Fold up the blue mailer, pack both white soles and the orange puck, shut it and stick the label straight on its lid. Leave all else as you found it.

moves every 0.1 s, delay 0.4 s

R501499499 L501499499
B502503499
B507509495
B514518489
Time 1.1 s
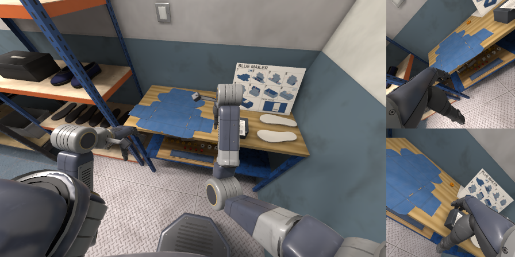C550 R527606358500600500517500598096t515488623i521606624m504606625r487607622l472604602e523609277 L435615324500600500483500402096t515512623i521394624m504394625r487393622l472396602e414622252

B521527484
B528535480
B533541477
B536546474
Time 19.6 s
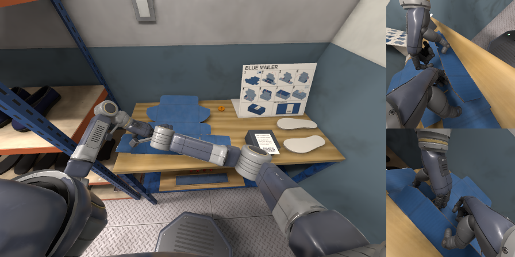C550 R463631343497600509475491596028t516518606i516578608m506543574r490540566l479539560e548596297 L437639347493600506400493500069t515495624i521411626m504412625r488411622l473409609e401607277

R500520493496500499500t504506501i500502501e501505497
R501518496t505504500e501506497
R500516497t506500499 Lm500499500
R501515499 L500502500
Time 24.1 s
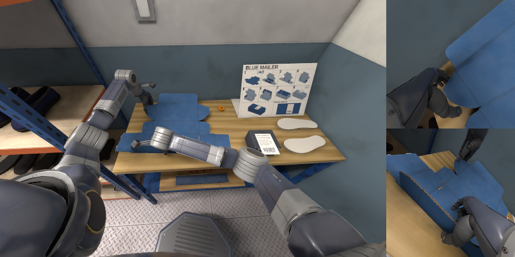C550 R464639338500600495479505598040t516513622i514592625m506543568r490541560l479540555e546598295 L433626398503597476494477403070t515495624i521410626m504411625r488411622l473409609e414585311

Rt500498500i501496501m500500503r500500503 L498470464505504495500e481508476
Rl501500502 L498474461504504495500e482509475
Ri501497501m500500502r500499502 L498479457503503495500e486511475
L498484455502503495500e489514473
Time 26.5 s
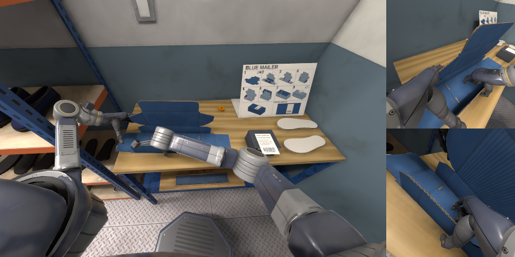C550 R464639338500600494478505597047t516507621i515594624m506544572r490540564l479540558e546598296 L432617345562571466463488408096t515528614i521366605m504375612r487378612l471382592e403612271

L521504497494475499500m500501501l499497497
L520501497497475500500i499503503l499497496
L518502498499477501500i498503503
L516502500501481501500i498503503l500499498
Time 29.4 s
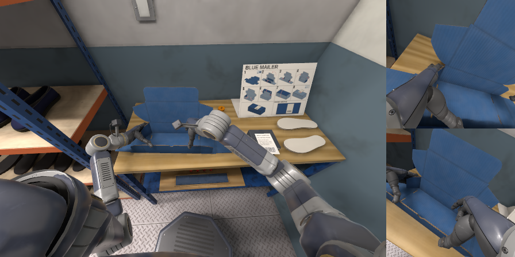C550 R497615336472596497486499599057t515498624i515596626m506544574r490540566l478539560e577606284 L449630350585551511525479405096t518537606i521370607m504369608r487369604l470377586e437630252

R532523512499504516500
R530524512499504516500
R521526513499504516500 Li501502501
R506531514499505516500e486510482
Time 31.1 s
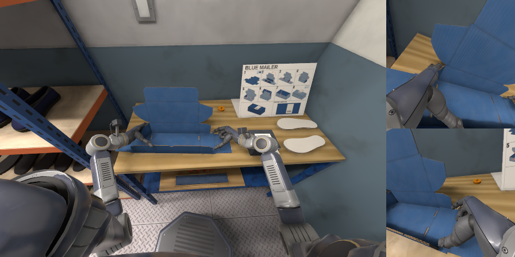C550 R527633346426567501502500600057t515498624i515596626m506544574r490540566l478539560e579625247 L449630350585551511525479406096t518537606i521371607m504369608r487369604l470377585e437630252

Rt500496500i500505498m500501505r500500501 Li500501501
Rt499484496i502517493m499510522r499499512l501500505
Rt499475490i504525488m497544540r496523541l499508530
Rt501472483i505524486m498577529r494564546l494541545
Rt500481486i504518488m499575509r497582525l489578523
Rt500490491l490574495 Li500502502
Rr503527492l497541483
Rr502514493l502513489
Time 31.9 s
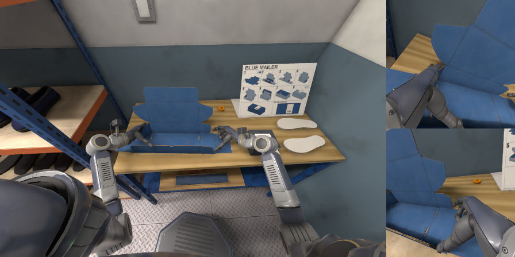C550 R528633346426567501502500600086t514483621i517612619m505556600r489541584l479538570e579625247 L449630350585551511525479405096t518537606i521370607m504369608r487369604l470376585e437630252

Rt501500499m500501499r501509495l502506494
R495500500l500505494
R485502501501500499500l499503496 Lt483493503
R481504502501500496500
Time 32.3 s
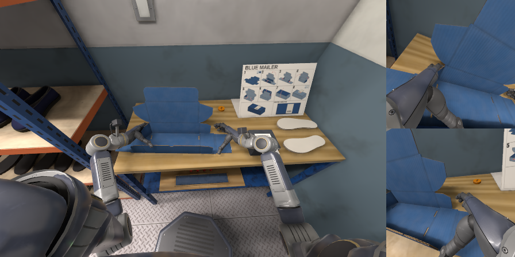C550 R528633346426567501502500600096t514464607i521630607m504630609r487622609l468619590e579625247 L449630350585551511525479405096t518537606i521370607m504369608r487369604l470376585e437630252

R483505503500501492500
R489503503500501492500 Lt483493504
R496501502500500496500
hold
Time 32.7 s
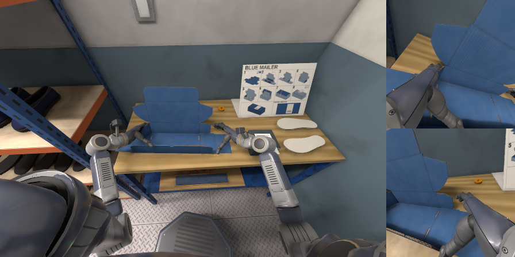C550 R525634347426568501502500600096t515464606i521630607m504631608r488631604l469625584e578626247 L449630350585551511525479406096t518537606i521370607m504369608r487369604l470376585e437630252

Li501502501
R498501499
Rt506503506i502494506m500495507r498495507l496492509
Rm500491507r499489508l498494507
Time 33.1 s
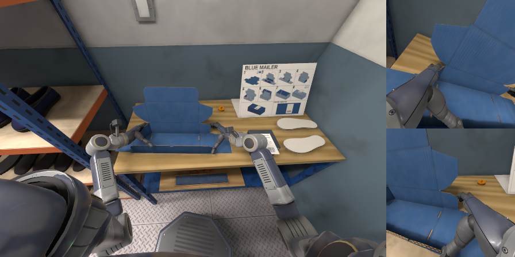C550 R520635348433574502502500600096t514463605i521630607m504631608r488631604l469625583e578625251 L449630350585551511525479406096t518537606i521370607m504369608r487369604l470376585e437630252

Rt506505508i501484509m499486507r498483509l498495506
Rt510512510i502483509m499484506r499483508l500490509
Rt516519510i502483507m500486505r500482506l499487510 Lt483493504
Rt517522507i502482506m500487505r501482504l500486510
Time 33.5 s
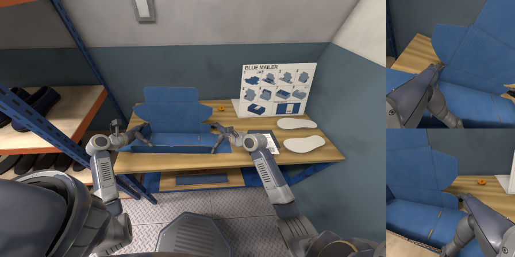C550 R521635348433574502502500600096t514464608i522628610m504628612r487628608l467621588e578625251 L449630350585551511525479406096t518537606i521370607m504369608r487369604l469376584e437630252

Rt503531506i501482504m500487504r501482503l502486508
Rt495530504i499482503m500487503r501485502l504486506
Rt491523501i497482502m500487503r501487502l504485505 Li500501501
Rt491510498i495484501m501487502r501487502l504485504
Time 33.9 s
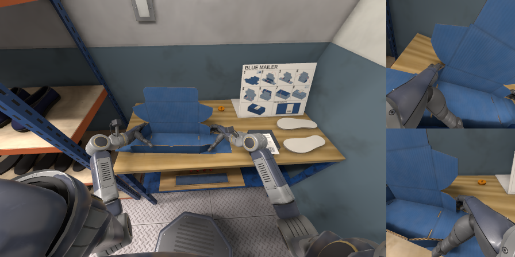C550 R520635348433574501502500600096t526481620i524609619m503610620r486605618l466609599e578625251 L449630350585551511525479406096t518537606i521371607m504369608r487369604l469376584e437630252

Rt491500498m501487502l503488503 Li499501501
Rt492500498i498493500m500487501
hold
hold
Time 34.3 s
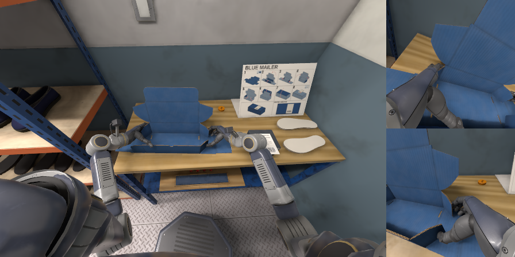C550 R520636348433574502502500600065t521511625i522590623m503593624r487586621l470590607e578625251 L449630350585551511525479406096t518537606i522370607m504369608r487369604l469376584e437630252

hold
R500501499
hold
hold
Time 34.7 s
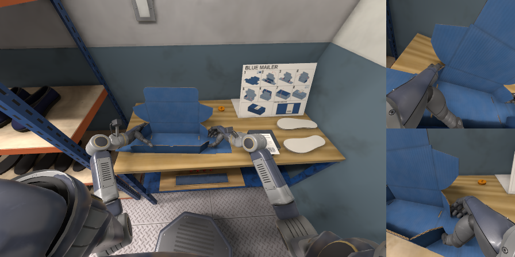C550 R520636348433574502502500600055t512511623i519583623m504579625r488579622l472581609e578625251 L449630350585551511525479406096t518537606i521370607m504369608r487369604l469376584e437630252

hold
R493499499500500499500 Li501501501
R486497498500500497500
R480498499500500495500
R474500500500500492500
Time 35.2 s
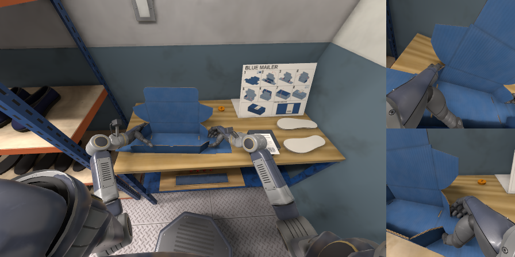C550 R520636348433574502502500600054t512511623i519583623m504578625r488579622l472581609e578625250 L449630350585551511525479406096t518537606i521370607m504369608r487369604l469376584e437630252

R468500500500500491500 Li500502502
R463500501500500491500e497491529 Lt483493503
R461501503499500491500t504507503
R464501504500500491500t506512504
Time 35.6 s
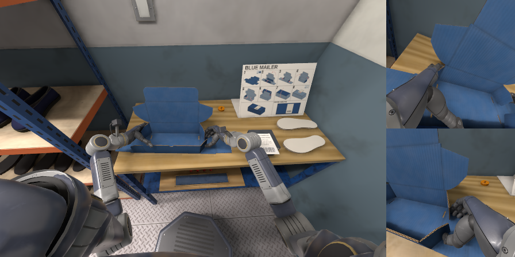C550 R514635347437578502503500600053t510511623i519581623m504578625r488579622l472581609e577624253 L449630350585551511525479406096t518537606i521370607m504369608r487369604l469376584e437630252

R475500497500500494500t508513503
R490499490500500497500t507509501i499497500m501500500
R511499494t504501500i499496500
R530499501t501490498i499494500
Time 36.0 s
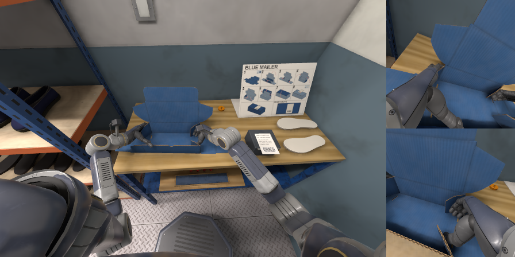C550 R500636348449586501502500600048t511516624i519580623m504578625r488579622l472581609e576620265 L449630350585551511525479406096t518537606i521370607m504369608r487369604l469376584e437630252

R544499504t501488496i500496499e517503482 Lt483492504
R548498502t502495495e517502481
R531498500t500495498
R510499500t498496501 Li499503501
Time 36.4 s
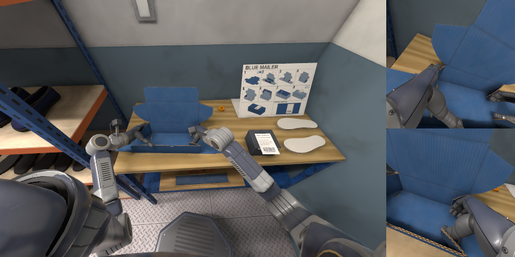C550 R500636346453588501503500600037t519526626i518577623m504578625r488579622l472581609e574620268 L450630350585551511525479406096t518537606i521370607m504369608r487369604l469376584e437630252

R501500500t497498503
hold
L500500500500500500500
Li500501501
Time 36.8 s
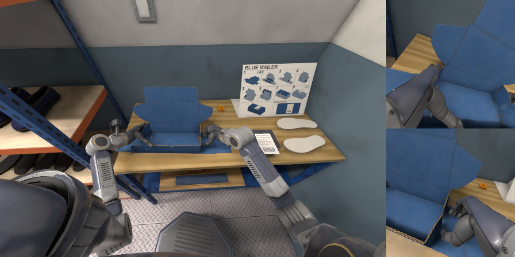C550 R515635347452588501502500600044t519516622i518573622m504578625r488579622l472581609e580621260 L449630350585551511525479406096t518537606i521370607m504369608r487369604l469376584e437630252

Lt486492504
hold
L500502499t488493504
hold
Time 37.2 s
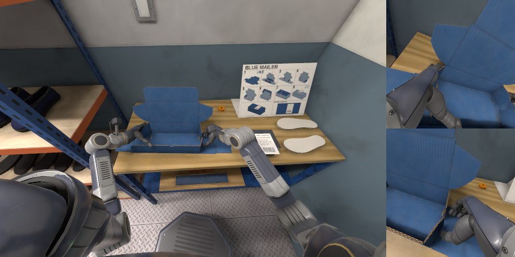C550 R515635347453588501502500600045t517515625i518573622m504578625r488579622l472581609e580621260 L449629350585551509525476406096t513536606i521371607m504369608r487369604l469376584e436630253

Rt499499500i499502501m500498499 Lt489493504
Rt499492501i498511504m500485492r500491497l501496500
Rt499482501i498519504m500474477r501475484l503480496 Lt490493504
Rt499476499i498524501m501471460r502463461l506464480 Li501501501
Rt499481497i498521497m502482459r502475454l506464459
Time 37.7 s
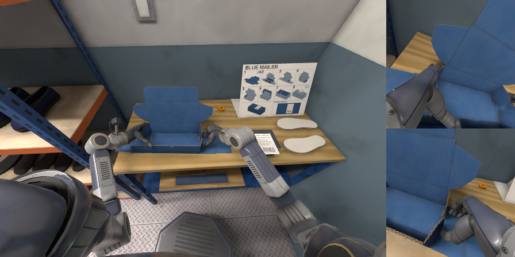C550 R515635347453588501502500600045t517515625i518573622m504578625r488579622l472581609e580621260 L449629350586551510525476406096t513536606i521370607m504369608r487369604l469376584e436630253

Ri499512497m501493478r501488467l501480458 Lt491493504
Rt500496499m501498493l502495475 Li500501502
Rm500500496r500499493
Rm500500496r500500498l501500498 Lt491493504i500502502
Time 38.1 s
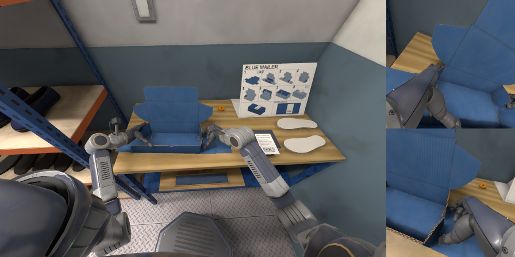C550 R515635347453588501503500600059t515498626i516594627m505550601r489551603l477559603e580621260 L449629350586551510525476406096t513536606i521370607m504369608r487369604l469376584e436630252

R504499499500501499500t500511502i500488502r500501496l500501497 L501503499504500501500
R513498497499504495500t500512501i500482498 L502506499507500503500t492493504
R520496496498506492500t500513500i500484496 L502508499509501504500
R523496496497507491500t500509497i500488487 L502508500i500502501
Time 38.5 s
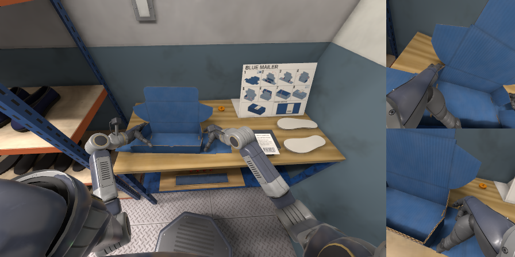C550 R515635347453588501503500600072t515488623i515605624m506543577r490539570l479538563e580621260 L449629350586551510525476406096t514536606i521369607m504369608r487369604l469376584e436630252

R523497497497508491500t500510491i501490485 Lt486492505
R521499497497508491500t501512483i500497492 Lt484492505
R519501497496508492500t501510486i501497495 Lt482491505
R517502497496508493500t499504492 Lt481491505
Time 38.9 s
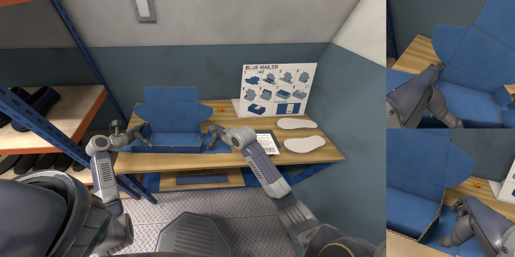C550 R520634346459591502508501600050t515500624i515588622m506543574r490540566l478539560e581621260 L449630350585552512525481405096t519537605i521370607m504369608r487369604l469376584e438630252

R516503497496509493500t499501501i500498499e504496506
R515504497495509493500t500507499i501492497m500500498r500500498l501500498 Li500501500
R516505497495509494500t501501498i500500499m500500501r501500500l501500500
R516505497496509494500i500502500m500500501r500500501
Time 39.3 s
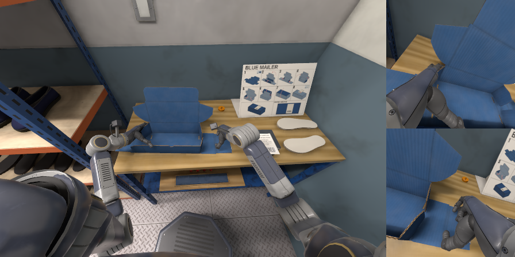C550 R530634345471596501520505598032t517515609i516579610m506543574r490540566l478539560e582620262 L449630350585552512525481405096t520537605i521371607m504369608r487369604l469376584e438630252

R515505497496509493500t500497499m500500501r500500501l500500501 L503506500t481490506
R515504497495509493500
R516504497495509494500
R516504497496509494500
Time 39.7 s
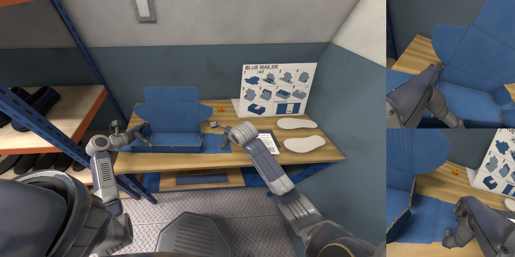C550 R538636343480598498534508594024t516519608i517573606m506543573r490540565l479539559e583618264 L449630350585552512525481405096t520537605i521371607m504369608r487369604l469376584e438630252

R513504497497508494500
R507502498
hold
R500500500 Li501500501
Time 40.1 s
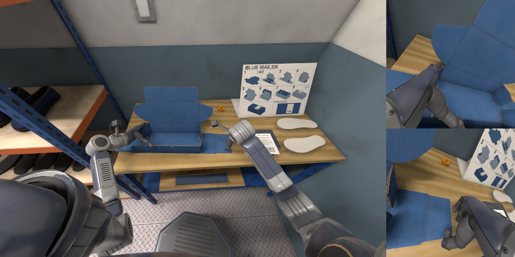C550 R545638342489599494548511587029t516517607i516577608m506543574r490540566l479539560e583617266 L449630350585552511525481405096t520537606i521371607m504369608r487369604l469376584e438630252

hold
hold
hold
R499508500499500500500 Li500502502
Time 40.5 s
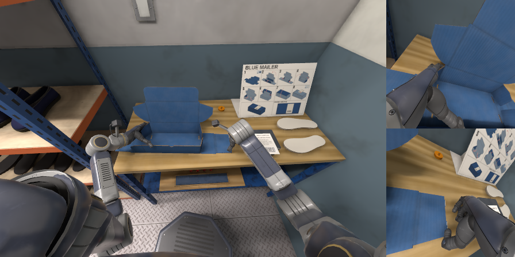C550 R549639341494599492555510583029t516517607i516577608m506543574r490540566l479539560e583617267 L449630350585552511525481405096t520537606i521371607m504369608r487369604l469376584e438630252

R498515499
R497514499e499502496
R496509500
R495504500
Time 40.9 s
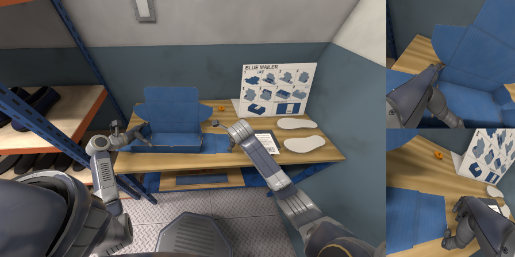C550 R549639341494599492554510583029t516517607i516577608m506543574r490540566l479539560e583617267 L449630350585552512525481405096t520537606i522369607m504369608r487369604l469376584e438630252

R493502500 Li500502501
R494501500500500502500
R495501499500500504500 Li500502501
R497501499 Li500502501
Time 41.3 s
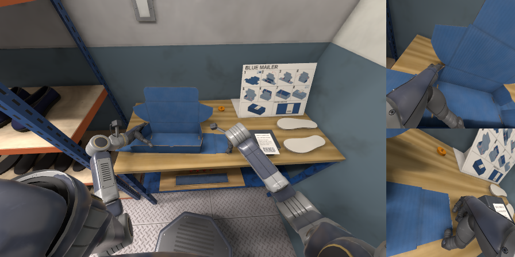C550 R548644341494599491555511583029t516517607i516577607m506543574r490540566l479539560e582618265 L449630350585552512525481405096t520537606i521370607m504369608r487369604l469376584e438630252

Lt481490506
hold
Ri500498501
R498501500499500502500
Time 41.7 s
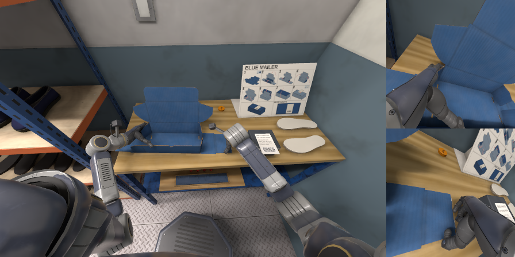C550 R546644341492599492555511583029t516517607i516578607m506543574r490540566l479539560e581618265 L449630350585552512525481405096t520537606i521370607m504369608r487369604l469376584e438630252

R498497500499499508500
R497494500500499515500
R498492500501499518500
R498490499501499519500i501496499
R497490499500499519500i501495498
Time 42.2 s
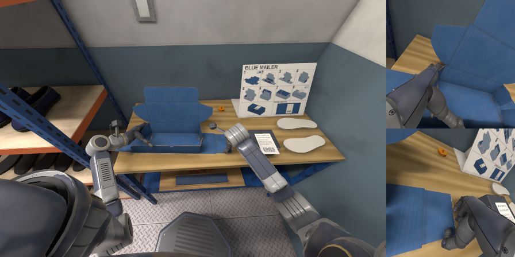C550 R546644341490599492555512583029t516517607i516578608m506543574r490540566l479539560e581618265 L449630350585552512525481405096t520537606i521371607m504369608r487369604l469376584e438630252

R496491500500499519500
R494491499500499519500i501494498e501503491
R493490499501498519500i501494499
R494490499501499519500
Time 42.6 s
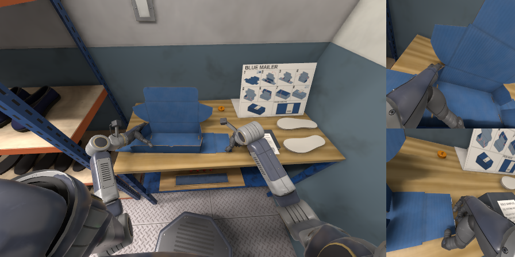C550 R545641341467594492551525583030t516517607i515580609m506543574r490540566l479539560e581621260 L449630350585552512525481405096t520537606i521370607m504369608r487369604l469376584e437630252

R493491499501499519500
R491492499502497517500
R490491499503496513500i500497501
R491487500505494504500i500499501 Lt480490506
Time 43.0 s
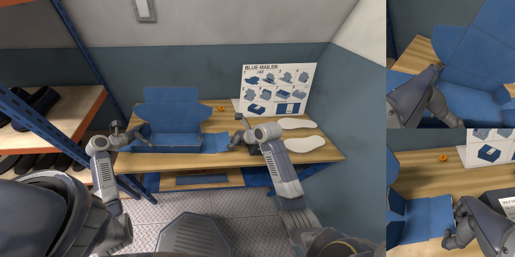C550 R544636341442581493542537583029t516517607i516578606m506543574r490540566l479539560e581622256 L449630350585552512525481405096t520537606i521370607m504369608r487369604l469376584e437630252

R490483500508491496500i500500501 Li500501502
R491484500507492493500
R493487500505494493500i500501501
R494489501505494493500 Lt480490505
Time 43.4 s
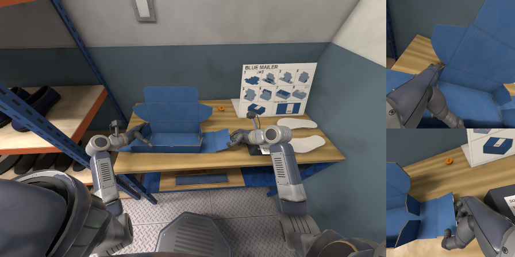C550 R541631341424565493530543585027t516517607i516574607m506543574r490540566l479539560e579624253 L449630350585552512525481405096t520537606i521370607m504369608r487369604l469376584e438630252

R494490501505495493500i500502500
R497494500503497496500 Li500503501
R499498500
Ri500501500
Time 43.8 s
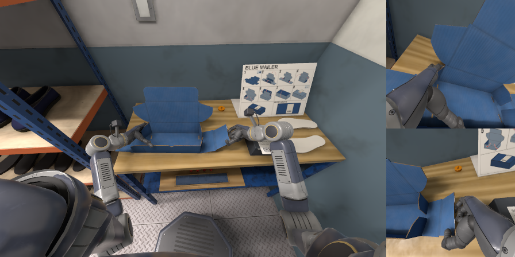C550 R538625341431572492523533592027t516517607i516575608m506543574r490540566l479539560e581622256 L449630350585552512525481405096t520537606i521369607m504369608r487369604l469376584e438630252

hold
hold
Ri500500499 Li501502502
hold
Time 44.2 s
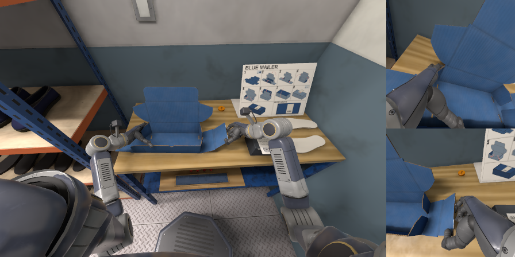C550 R536623341436576492520527594028t516517607i516577608m506543574r490540566l479539560e582621258 L449630350585552512525481405096t520537606i521370607m504369608r487369604l469376584e438630252

R500499501
hold
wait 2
Rt500499501i500501502m500500501
Rt501495508i500507510m500501511r500499505l500500501
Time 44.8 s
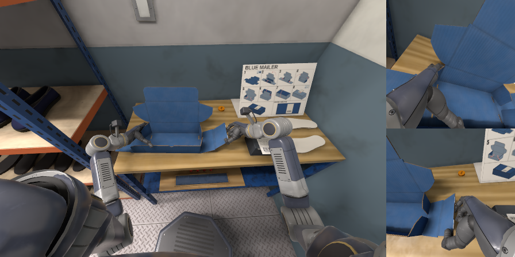C550 R536622342436576492520527594029t516517607i516577607m506543574r490540566l479539560e582621258 L449630350585552512525481405096t520537606i521370607m504369608r487369604l469376584e438630252

Rt502487515i501517517m498514535r499501524l501497513 Lt481489506
Rt498478515i501524513m498537546r497527550l499509537
Rt499478508i503516506m497557536r498558549l494542546
Ri505508501m498553519r499558528l491562528
Rt499493499i503503500m500529503r500541505l495551506
Ri503502499m501510499r500518498l499527494
